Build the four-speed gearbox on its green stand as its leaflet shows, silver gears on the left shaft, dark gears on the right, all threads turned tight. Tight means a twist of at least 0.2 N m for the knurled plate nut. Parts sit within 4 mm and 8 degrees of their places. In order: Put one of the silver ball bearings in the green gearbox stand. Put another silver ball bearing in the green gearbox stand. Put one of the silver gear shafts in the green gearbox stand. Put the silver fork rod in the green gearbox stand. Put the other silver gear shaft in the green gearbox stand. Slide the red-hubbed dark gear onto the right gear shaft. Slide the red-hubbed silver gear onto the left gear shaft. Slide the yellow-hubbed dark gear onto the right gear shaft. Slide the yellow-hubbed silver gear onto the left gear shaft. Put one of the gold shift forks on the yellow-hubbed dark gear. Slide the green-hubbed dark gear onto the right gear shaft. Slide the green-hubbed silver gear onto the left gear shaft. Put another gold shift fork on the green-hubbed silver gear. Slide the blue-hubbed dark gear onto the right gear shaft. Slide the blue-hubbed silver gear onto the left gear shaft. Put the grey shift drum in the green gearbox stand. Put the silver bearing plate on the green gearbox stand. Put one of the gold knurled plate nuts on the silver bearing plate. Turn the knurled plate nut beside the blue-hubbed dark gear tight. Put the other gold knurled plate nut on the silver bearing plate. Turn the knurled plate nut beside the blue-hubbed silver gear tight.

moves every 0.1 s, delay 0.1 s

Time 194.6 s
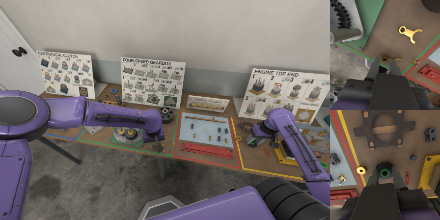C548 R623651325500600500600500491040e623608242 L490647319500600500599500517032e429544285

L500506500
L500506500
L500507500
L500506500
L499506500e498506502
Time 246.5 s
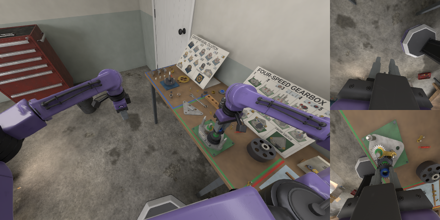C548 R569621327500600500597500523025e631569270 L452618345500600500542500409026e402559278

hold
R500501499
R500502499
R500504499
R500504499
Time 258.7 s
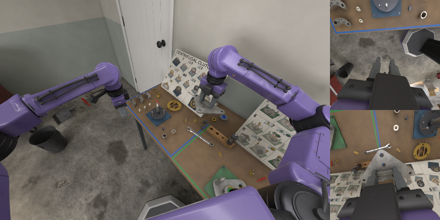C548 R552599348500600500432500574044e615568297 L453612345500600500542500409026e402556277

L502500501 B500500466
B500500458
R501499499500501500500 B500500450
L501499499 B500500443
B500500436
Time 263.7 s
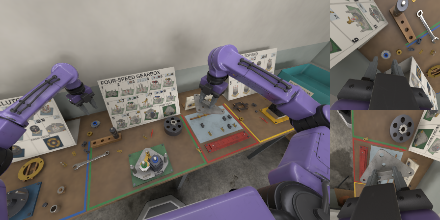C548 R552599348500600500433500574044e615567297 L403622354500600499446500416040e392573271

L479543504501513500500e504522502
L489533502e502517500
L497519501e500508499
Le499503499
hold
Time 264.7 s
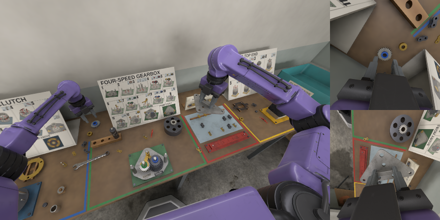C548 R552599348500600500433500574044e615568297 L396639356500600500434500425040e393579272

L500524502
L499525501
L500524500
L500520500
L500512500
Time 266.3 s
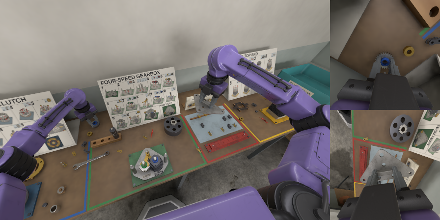C548 R552599348500600500433500574044e615568297 L396647356500600500435500424025e395582272

L516453488500495500500e484483488
L527450479500492500500e480481485
L535453472499490500500e480481482
L543460467499487500500e482480483
L547468463499485500500e484480483
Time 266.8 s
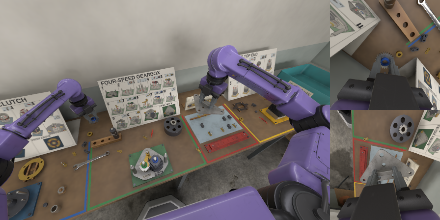C548 R552600348500600500433500574044e615568297 L405630349499600501443500418025e389577267

L550475460499484499500e487481486
L552479459499484499500e491484488
L553484459499484499500e495486493
L554489458499483499500e496487494
L554492458499483499500e500487499
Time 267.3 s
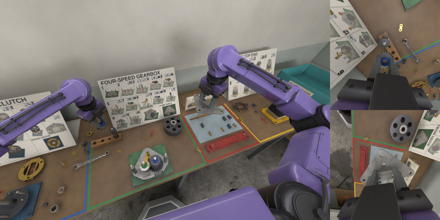C548 R552599348500600500433500574044e615568297 L427620332499600501464501407025e383569261

L554494457499483499500e502486501
L555496457499483500500e505488506
L555496457499483500500
L555496457499483500500
L555496458499483499500
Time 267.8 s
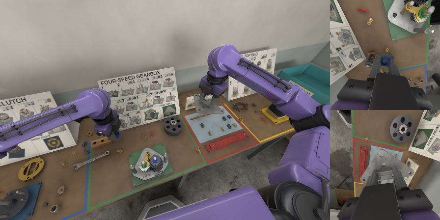C548 R552599348500600500433500574044e615568297 L450618314499600501489501401025e384563262

L554496458499483499500e520483519
L554496458500483499500e524482521
L552500458500483500500e528483523
L548504462500484500500e530484523
L535511472499488499500
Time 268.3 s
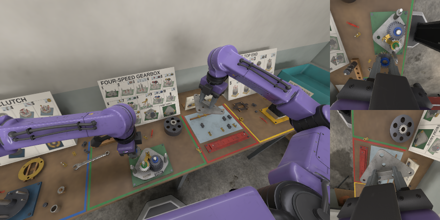C548 R552599348500600500433500574044e615568297 L475617294499600501517501401025e395553272

L521515484
L508513493
hold
L500502499
hold
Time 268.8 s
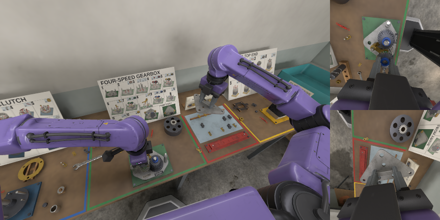C548 R552599348500600500433500574044e615568297 L481621290500600500522500403025e399554275

hold
hold
L499501500
L498502499501501501500
L498504499
L499504499
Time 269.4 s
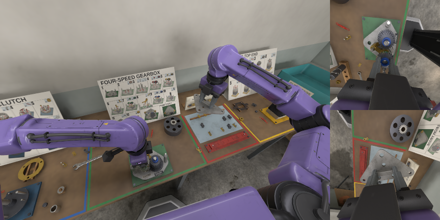C548 R552599348500600500433500574044e615568297 L480622290500600500522500402025e399554275

L500505500
L500505500
L500505500
L500504500
hold
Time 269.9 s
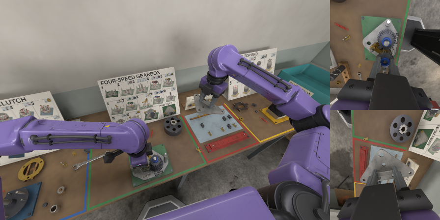C548 R552599348500600500433500574044e615568297 L480624290499600501522501402025e399555275

hold
L500500499
hold
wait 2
L499504500499499499500
L499509500
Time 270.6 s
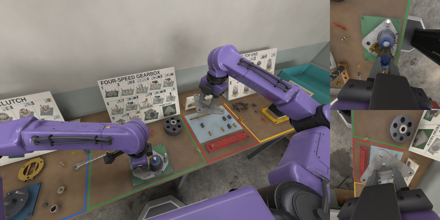C548 R552599348500600500433500574044e615568297 L480625290499600501522501402025e399555275

L499512500e497512501
L500511500
L500509500
L500507499
L500504499
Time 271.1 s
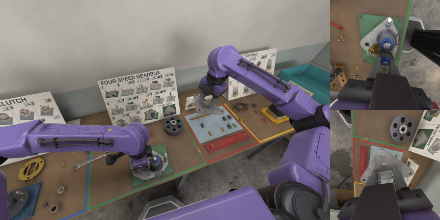C548 R552599348500600500433500574044e615568297 L480630290500600500522500403025e399560276

hold
hold
L500501500500500500510
L500501500500500500509
hold
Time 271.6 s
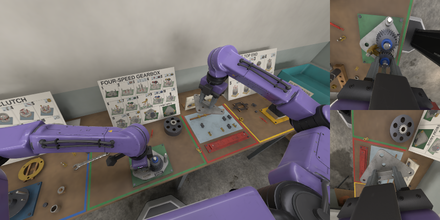C548 R552599348500600500433500574044e615568297 L480631290500600500522500403035e399560276

hold
L500498499
L500488499
L499478500500500500510
L494470505500496500500e494483492
L489469510500492500500
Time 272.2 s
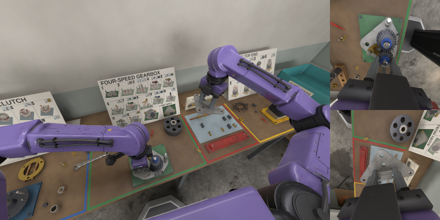C548 R552599348500600500433500574044e615568297 L480626290500600500523500403044e398556275

L482477517500485500500
L478487521500481500500
L475496523500478500500
L474498525500477500500e486500487
L473498525500477500500e489502489
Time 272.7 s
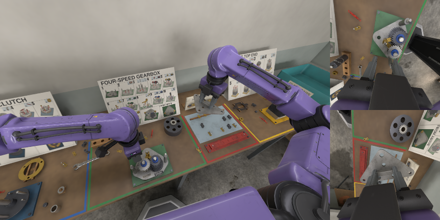C548 R552599348500600500433500574044e615568297 L472619298500600500546500411044e393552269

L473498525500477500500
L473498525500477500500
L473499525500477500500
L473499525500477500500
L473498525500477500500e495500494
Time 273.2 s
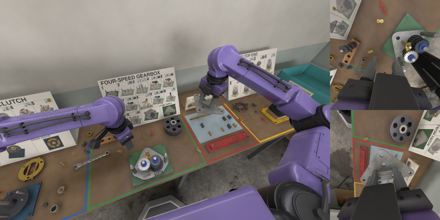C548 R552599348500600500433500574044e615568297 L461618308501600500572499430044e389552265

L473498525500477501500e496499495
L473498525500477501500e496501496
L473498525500477501500
L473498525500477500500
L473499524500478500500
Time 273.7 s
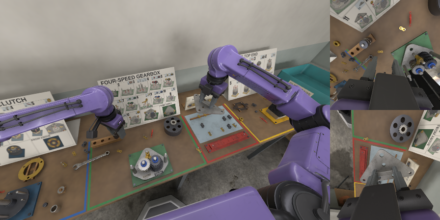C548 R552599348500600500433500574044e615568297 L449617319500600500591499459044e388552263

L474499524501478500500
L476501522501478500500
L479503520501480500500
L485510514500486500500e501507504
L490515509
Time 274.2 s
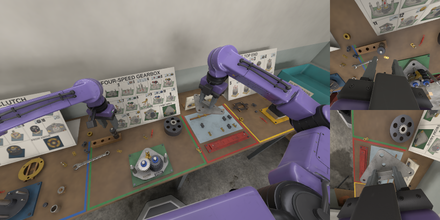C548 R552599348500600500433500574044e615568297 L438618330501600500600499495044e388551263

L496513503
L498507501
hold
hold
hold
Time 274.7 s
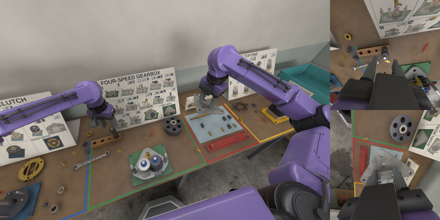C548 R552599348500600500433500574044e615568297 L436622332501600500600499498044e388553264

L500509500500500501500
L500518500
L500525499
L500525499
L500522499
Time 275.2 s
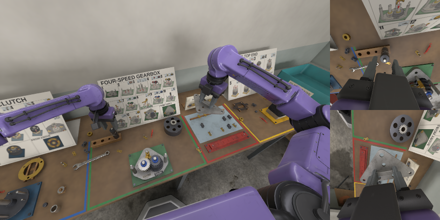C548 R552599348500600500433500574044e615568297 L436626332500600500600500498044e388555265

L500518499e499511502
L500511500
hold
hold
hold
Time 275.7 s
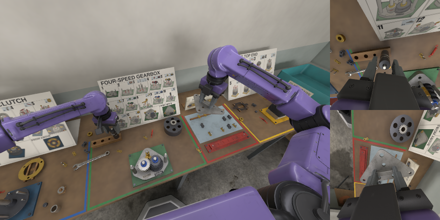C548 R552599348500600500433500574044e615568297 L436634332500600500600500498044e388559266

L500500500500500500460
L500500500500499500460
L500500500500500500465
hold
L500498499
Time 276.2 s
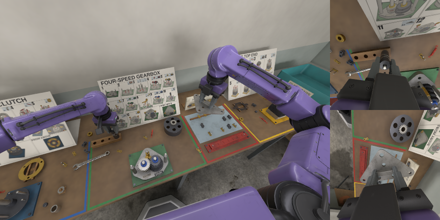C548 R552599348500600500433500574044e615568297 L436634332500600500600500498029e388559266

L500490499
L500479499
L505464498
L511455494e502480496
L524454488e505477497
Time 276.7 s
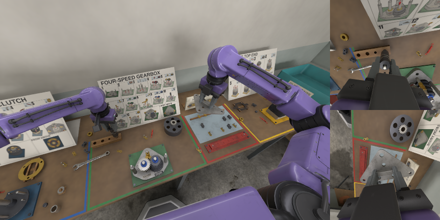C548 R552599348500600500433500574044e615568297 L437626331500600500600500498029e388556265

L536458481e509477500
L547466476e513477504
L552473473
L555479472
L555482471
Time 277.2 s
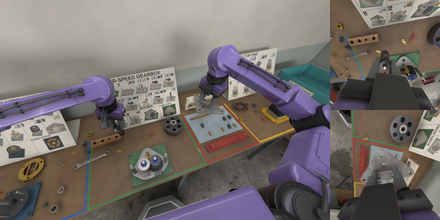C548 R552599348500600500433500574044e615568297 L456610321500600500600500498029e394543266

L555482471e525480511
L554484472e527482512
L548494475e526488513
L539507480e522494513
L523523487e514506513
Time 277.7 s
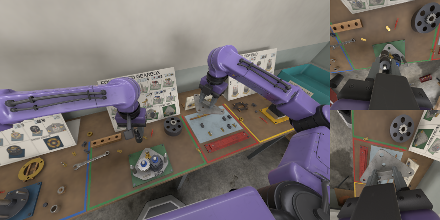C548 R552599348500600500433500574044e615568297 L477605311499600500600501498029e403537270

L511534495e506514512
L502541498e502520512
L499542500e501520511
L499536500e501518509
L500528500e501514507
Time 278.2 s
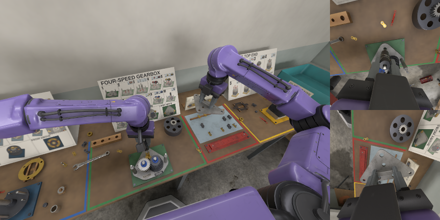C548 R552599348500600500433500574044e615568297 L481622309500600500600500498029e407544277

L500516500e500509504
hold
L499501499
hold
hold
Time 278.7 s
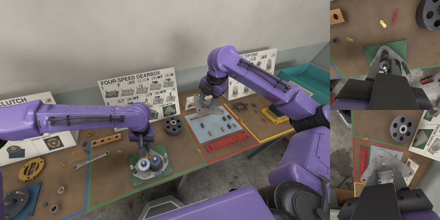C548 R552600348500600500433500574044e615568297 L481627309500600500600500498029e407546278

hold
L500500500501499500500
L500502499502499500500
L500504499
L500505499
L500505500
L499505500
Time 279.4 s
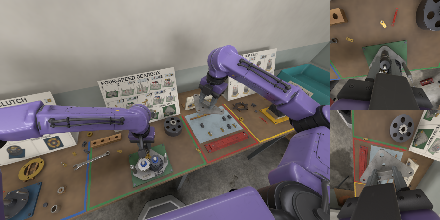C548 R552600348500600500433500574044e615568297 L481628309500600502600500499029e407546278

L499506500
L499506500
L500505500
L500505500
L500505500
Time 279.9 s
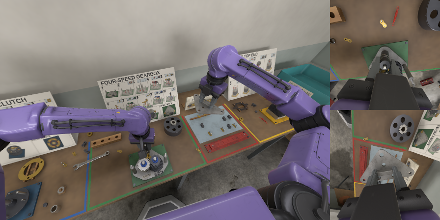C548 R552600348500600500433500574044e615568297 L481631308500600501600500499029e408548278

L500505500
hold
hold
hold
R496500496500504500500 L499501500500500500510
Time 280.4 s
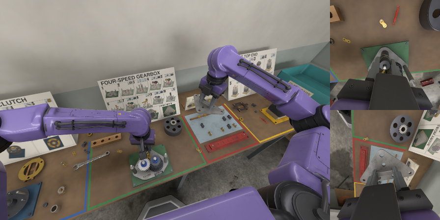C548 R552600348500600500433500574044e615568297 L481633309500600501600500499029e408548279

R491501493500508500500 L499501500500500500509
R484503488500513500500
R478504484500517500500 L500498500
R475505480500520500500 L500489499e497497497
R474504479500522500500 L498477499e496491494
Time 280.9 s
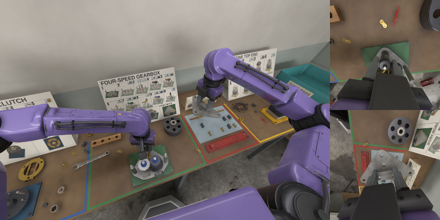C548 R547601344500600500444500583044e614567298 L481633309500600501600500499038e408548279

R474505479500523500500 L490469497500499500500e488486487
R473504479500523500500 L478467496500497500500e480484480
R473505479500522500500 L460479492500494500500e467490471
R472505480500522500500 L445492489500491500500e457498463
R473505480500522500500 L435502486500489500500e452506456
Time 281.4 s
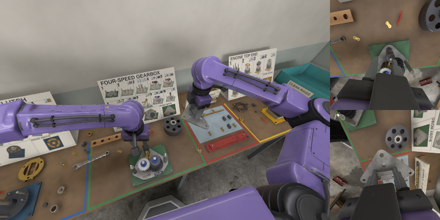C548 R536603335501600500475500597044e610565302 L474622307500600502600500502038e401543272

R473505480500522500500 L432505485499489500500e452511451
R473505479500522501500 L432505485499489500500e456514448
R474505479499522501500 L432505485499489500500e461517445
R474505479499522501500 L432505486499489501500e465520443
R474505480500523500500 L432506486500489501500
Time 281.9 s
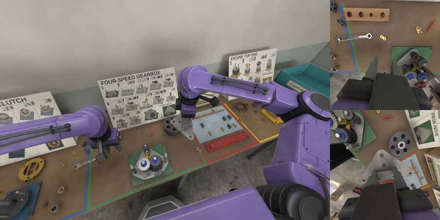C548 R524606326500600500509500600044e604562306 L446623302501600502598499518038e381548251

R473505480500523500500 L432506486499489501500
R473505480500522500500e477493512 L432506486499489501500
R473505480500522500500 L432506485499489501500
R474505480500522500500 L432506485499489501500
R474505480500523500500 L431505485500489501500
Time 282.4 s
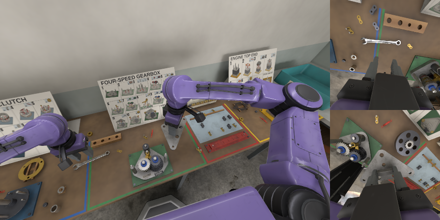C548 R512608318501600500542500591044e595559312 L416625296501600501594499534038e370559225

R474505479500522501500 L431505486500489501500
R474505480500522501500e474492508 L431506486499489501500
R474504480500522501500 L432506486499489501500
R474505480500522500500 L432506485499489501500
R474505480500522500500 L432505485500489501500
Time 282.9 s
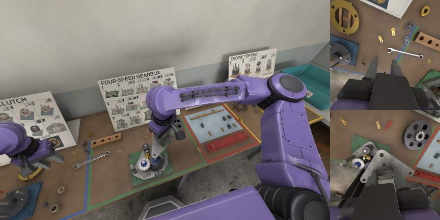C548 R500611309500600500570500571044e584554315 L387627290501600501587499549038e370571207

R473505479500522500500e469489504 L431506485499489501500
R474505480500522501500e470491503 L431506485499489501500
R476506482500522501500e472493502 L431505486499489501500
R480509485500520501500 L432505486500489501500
R486514489500513500500 L432505486500489501500
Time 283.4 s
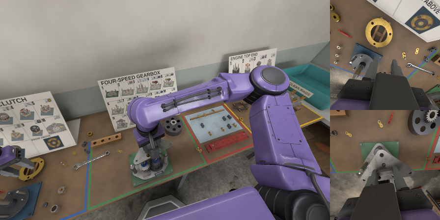C548 R489613300500600500590500543044e570549317 L357630284501600501578499562038e372576201

R491516493 L431505486500489501500
R496513497 L431505486500489501500
L432505486500489501500
L435507486499489501500
L440509487499490501500
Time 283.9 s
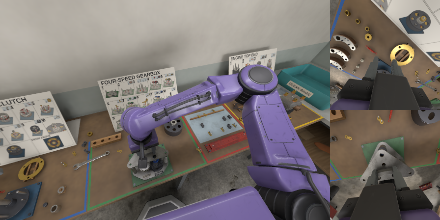C548 R485619297500600500594500533044e565549318 L325632277501600501566498575038e370570208

L456514490500493502500
L473518495500496502500
L489515498
hold
hold
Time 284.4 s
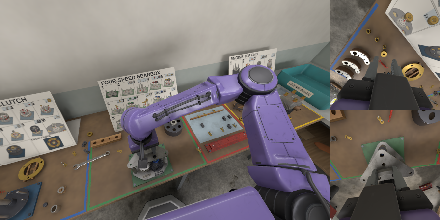C548 R485619297500600500594500533044e565549318 L310639274501600500559500581038e369567217

hold
hold
R501501500500501501500
R501503500
R501505500
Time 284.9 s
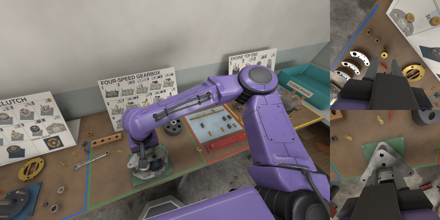C548 R485619297500600500595500532044e565549318 L310639274500600500559500581038e369567217

R501505499
R500506500
R500506500
R500506500e500507502
R501506500
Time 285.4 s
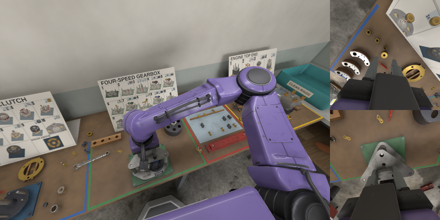C548 R485622297500600500595500532044e565551318 L310639274500600500559500581038e369567217

R501506500
R501506500
R500506499
R500506499
hold
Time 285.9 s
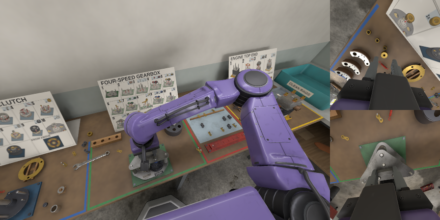C548 R485625297500600500595500532044e565553319 L310639274500600500559500581038e369567217

hold
hold
R500501500500500500510 L501510499
R500500499500500500509 L501519497
L501527497
R500497500 L500527498
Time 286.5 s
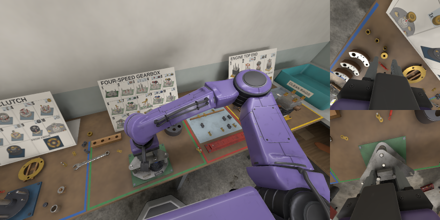C548 R485625297500600500595500532053e564553319 L310641274500600500559500581038e369567217

R501489500 L500526499
R504480502500499500500e508492498 L500522499
R516478507500494500500 L501514500
R529483514500488500500
R543492521499483500500e550509494
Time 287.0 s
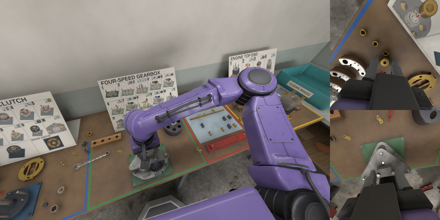C548 R487620298500600500594500534053e567551318 L311652274500600500559500581038e370568221

R551498525500479500487e558516490 Le499503498
R555503526500478500500e561522486
R556505527500477499500e559521481
R556505527500477499500e556521476
R556506527500477499500
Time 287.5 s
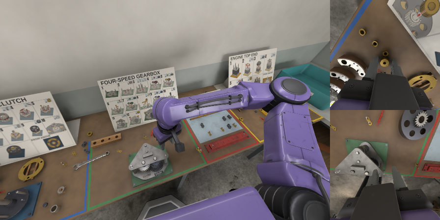C548 R507619308499600500580501560040e591557313 L310652274500600500559500581038e369569221

R556507526500477499500
R556508527500478499500
R556508526500478499500
R556508527500477499500
R556508527500477499500
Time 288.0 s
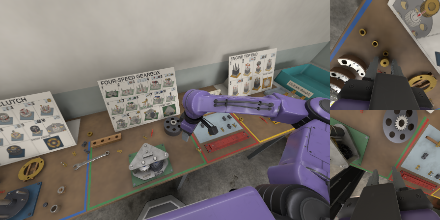C548 R531621319499600499555501584040e613564299 L310652274500600500559500581038e369569221

R556508527500477499500
R557508527501477500500
R556507527501477500500
R556507527501478500500
R556507527500478499500
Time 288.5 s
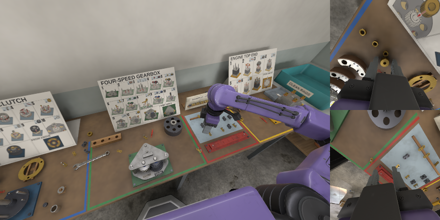C548 R556625331499600499522501597040e625568283 L310652274500600500559500581038e369569221

R556508527500478499500
R555507527500477499500
R555507526501477499500
R555507526501477500500
R555507526501477500500
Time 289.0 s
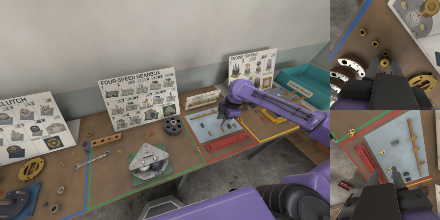C548 R580628343499600499488501599040e629570275 L310652274500600500559500581038e369569221

R555507527500478500500
R556507527500478499500
R555508527501478499500
R554510527501477499500
R552514526501478500500
